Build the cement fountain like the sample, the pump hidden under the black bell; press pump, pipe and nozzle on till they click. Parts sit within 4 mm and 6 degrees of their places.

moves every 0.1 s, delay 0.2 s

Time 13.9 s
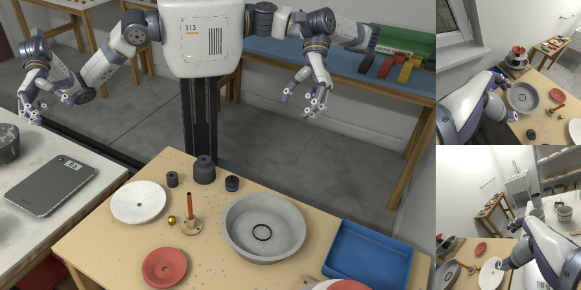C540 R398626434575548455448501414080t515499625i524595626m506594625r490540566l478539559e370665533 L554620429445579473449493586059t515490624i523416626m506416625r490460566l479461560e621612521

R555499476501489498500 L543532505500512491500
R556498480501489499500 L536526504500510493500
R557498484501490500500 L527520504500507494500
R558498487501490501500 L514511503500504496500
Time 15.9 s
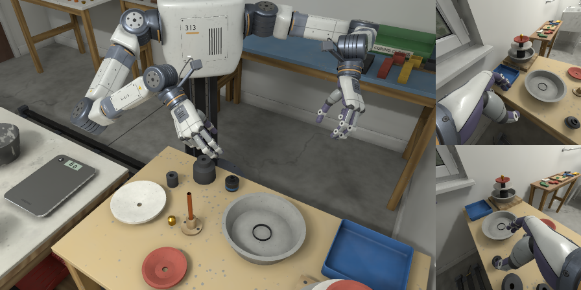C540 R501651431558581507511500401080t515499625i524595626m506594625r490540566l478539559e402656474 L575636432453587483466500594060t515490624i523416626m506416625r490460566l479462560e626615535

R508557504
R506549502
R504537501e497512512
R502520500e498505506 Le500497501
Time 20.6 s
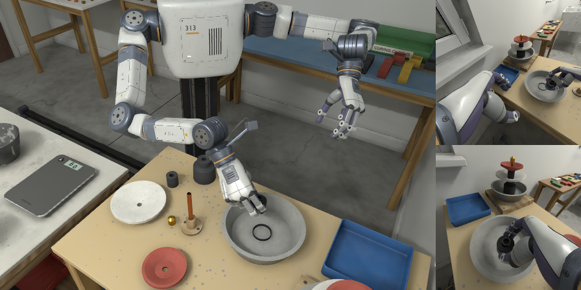C540 R527673395550586506510501401037t515518625i524569625m506569625r490543556l478542551e433653464 L575636432453587483466500594060t515490624i523416626m506416625r490460566l479462560e626614536

R503520492e505501501
R500511498
hold
hold
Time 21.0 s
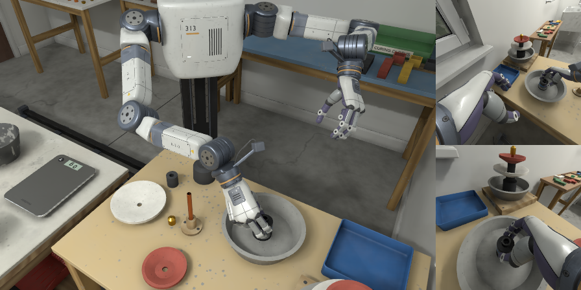C540 R530681387550586506510501400037t515518625i524569625m506569626r490543556l478542551e441651463 L575636432453587483466500594060t515490624i523416626m506416625r490460566l479462560e626614536

hold
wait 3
R499502500500500502500
R498505501499500504500
R499506501
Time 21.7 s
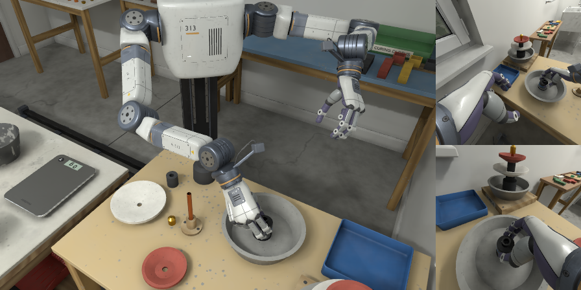C540 R530682388550586505509500400037t515518625i524569625m506569626r490543556l478542551e441651464 L575636432453587483466500594060t515490624i523416626m506416625r490460566l479462560e626614536

R500507501500500502500
R500508500
R500507500t502519496
R500505501
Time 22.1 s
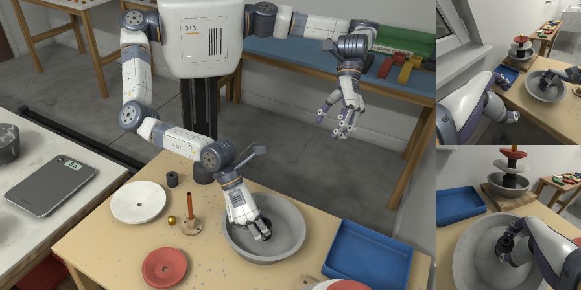C540 R529684388546588505509500400037t515518625i524569625m506569626r490543556l478542551e441652464 L575636432453587483466500594060t515490624i523416626m506416625r490460566l479462560e626614536

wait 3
R500503500t503532491i498485496m499484494r499500501
R500505500t505548480i497476492m499476489l501500501
R500507500t506553474i496473490m499473486
R500509500t506554474i496472490m498472486
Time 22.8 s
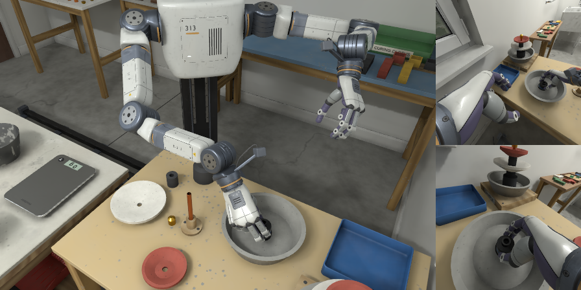C540 R529686388547588504509500400036t516518624i524569625m506569625r490543556l478542551e441652464 L575636432453587483466500594060t515490624i523416626m506416625r490460566l479462560e626614536

R500512499r500500499l500500499
R500514499i495471489m503473487
R502515500i492473489
R502518500
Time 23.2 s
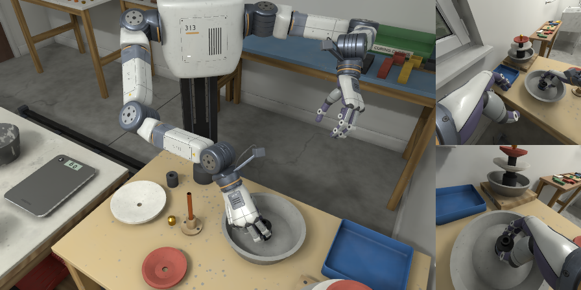C540 R529686388547588504509500400035t517519624i529568625m509569625r490543557l478542552e441653464 L574635432453587483466501594060t515490624i523416626m506416625r490460566l479462560e626614536

R501521500
R501523500
R501525500
R502527500
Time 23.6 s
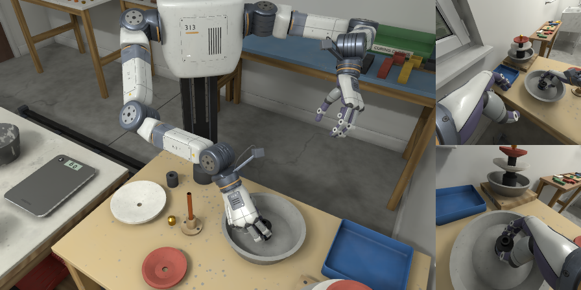C540 R529686388548588504509499400035t517519624i529568625m507568625r490543556l478542551e442653465 L574635433453587482466501594060t515490624i523416626m506416625r490460566l479462560e626614536

R502527500
hold
hold
Rt501531491i495487496m499486495
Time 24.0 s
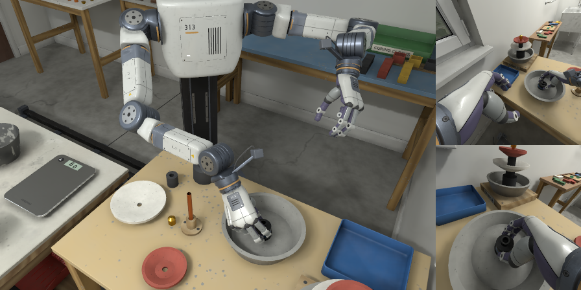C540 R529687388548588503510499400035t518518624i529567625m507568624r490543556l478542551e442653465 L574635433454587482466501594060t515490624i523416626m506416625r490460566l479462560e626614536

R502525501t500501500i500500501m500500501
Rt500498500i500502500m500502500
R502521501t499497500i501504500m500505501
R501519502t499495499i500512499m499513503r500499502l500499501
